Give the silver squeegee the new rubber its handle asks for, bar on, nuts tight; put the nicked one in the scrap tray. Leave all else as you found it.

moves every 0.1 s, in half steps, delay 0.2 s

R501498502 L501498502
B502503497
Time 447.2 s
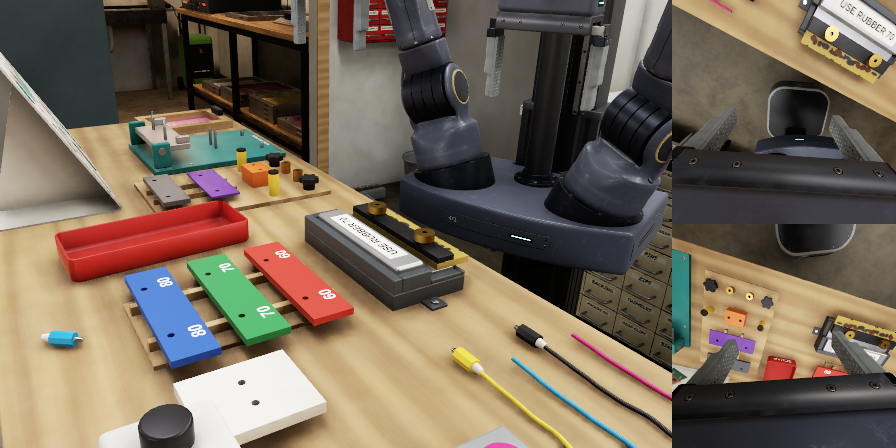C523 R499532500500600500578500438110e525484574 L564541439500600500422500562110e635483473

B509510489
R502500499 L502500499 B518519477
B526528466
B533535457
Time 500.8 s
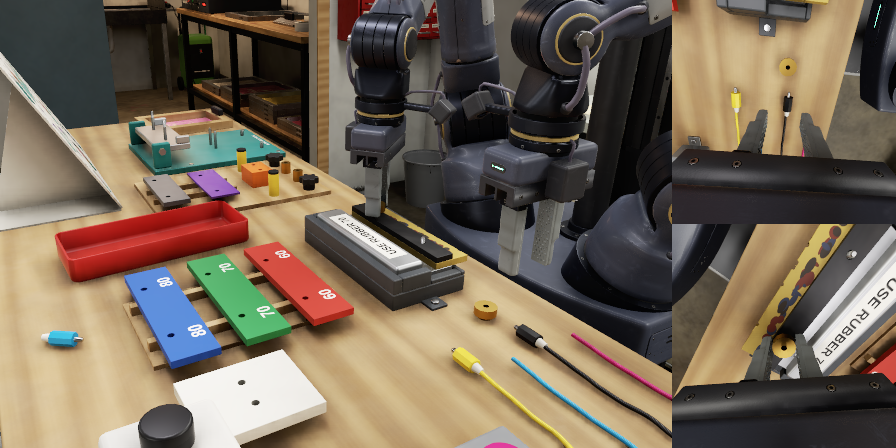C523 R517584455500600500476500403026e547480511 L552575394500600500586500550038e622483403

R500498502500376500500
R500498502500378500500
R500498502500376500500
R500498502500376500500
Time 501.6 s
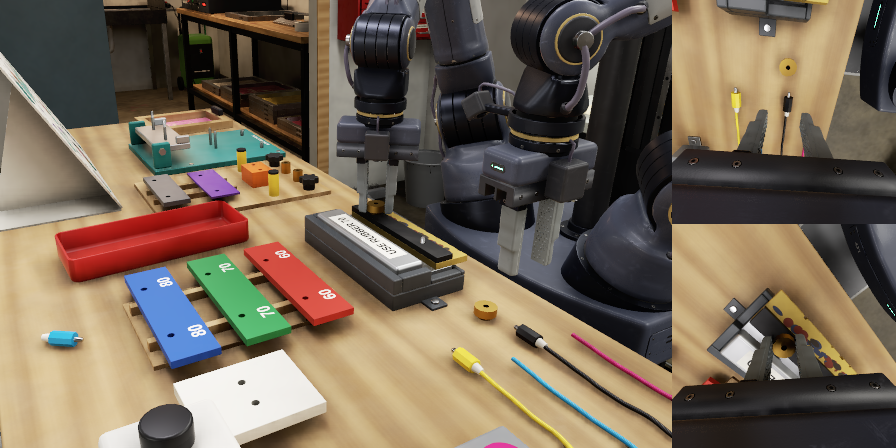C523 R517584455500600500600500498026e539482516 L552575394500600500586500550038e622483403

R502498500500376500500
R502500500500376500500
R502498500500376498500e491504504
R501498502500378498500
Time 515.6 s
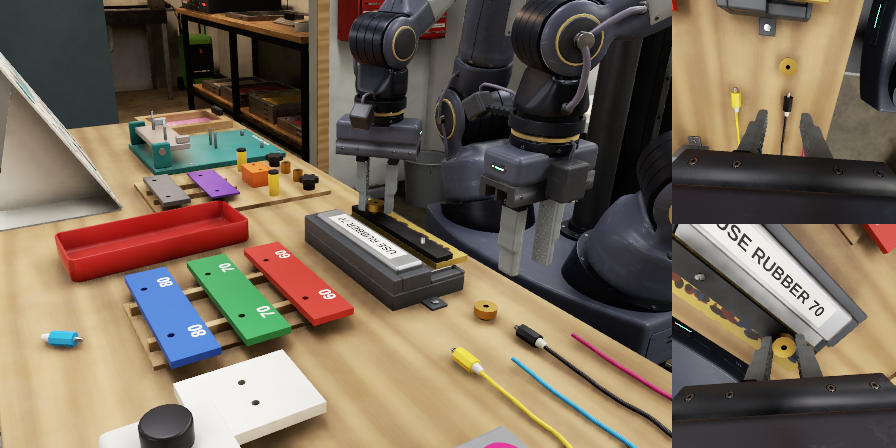C523 R517583455500600500403500524026e565480497 L552575394500600500586500550038e622483403

R501500502500376500500
R501500502500380500500
R501500502500376500500
R501500502500376500500
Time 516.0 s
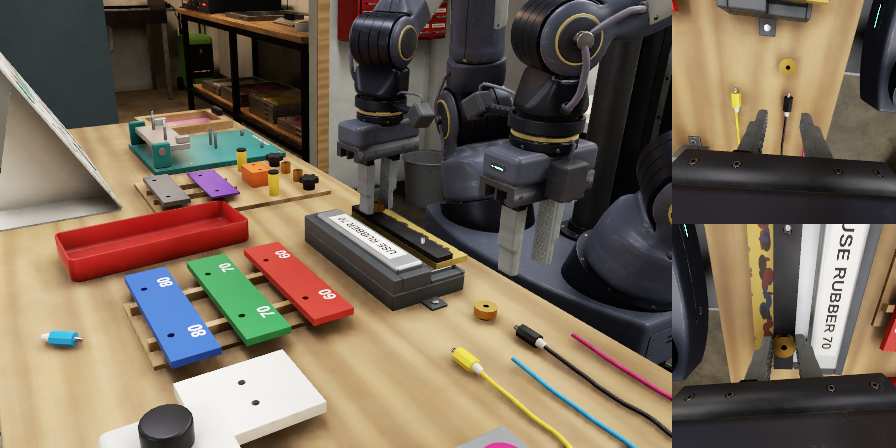C523 R517583455500600500428500431026e556479505 L552575394500600500586500550038e622483403

R501500502500378500500
R501500502500378500500
R501500502500378500500
R501500502500376500500
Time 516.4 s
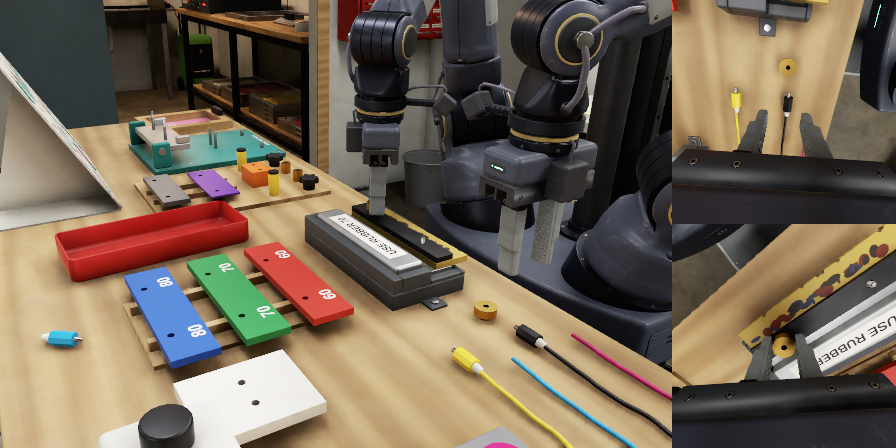C523 R517583455500600500509500400026e549480510 L552575394500600500586500550038e622483403

R501500502500376500500
R501500502500376500500
R502500500500378500500
R502500500500376500500
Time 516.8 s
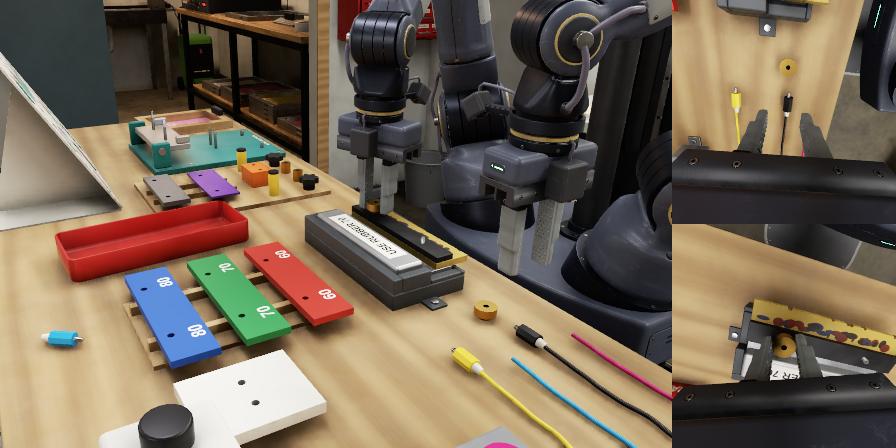C523 R517583455500600500583500445026e544480513 L552575394500600500586500550038e622483403

R502500500500376500500
R502500500500380500500e489502503
R502500500500378500500
R502500500500378500500
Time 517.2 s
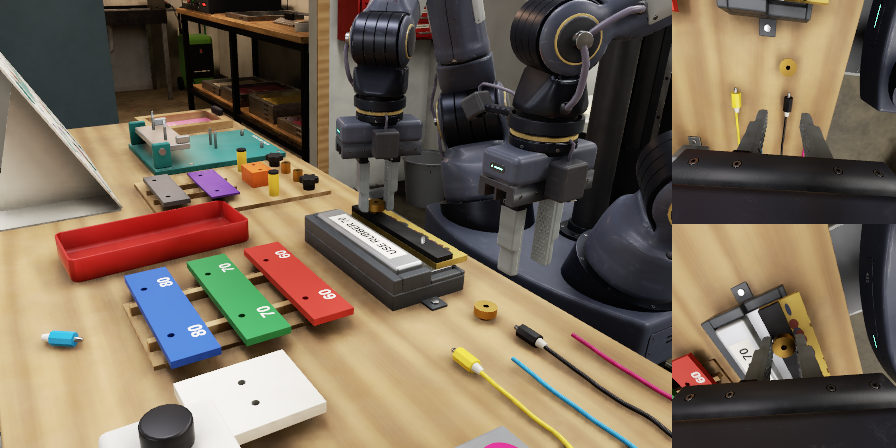C523 R517583455500600500595500531026e541481516 L552575394500600500586500550038e622483403

R502500500500376500500
R501500502500378500500
R501500502500376500500
R501500502500376500500
